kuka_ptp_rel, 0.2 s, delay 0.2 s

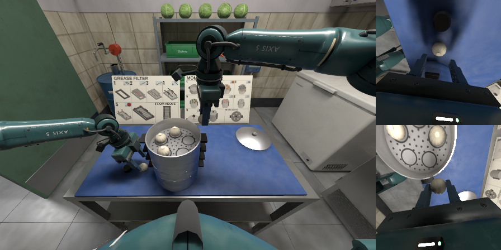R joints 113 22 -97 93 -69 91 -24, 447 -54 280, 0 1 -100, 100 5 0, 36. L joints 92 56 -111 109 -81 58 132, 421 198 70, -2 -31 -95, 100 -9 1, 56. Torso joints 390. Base. Head 0 40. Camera 114 0 527, 77 0 -64, 0 -100 0

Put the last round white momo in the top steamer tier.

R: PTP_REL {A1 -2.36, A2 -1.87, A3 -1.33, A4 1.28, A5 -2.21, A6 -2.80, A7 -1.74}
R: GRIP(33.8)
L: PTP_REL {A1 -0.01, A2 0.00, A3 -0.01, A4 0.03, A5 -0.05, A6 -0.03, A7 0.04}
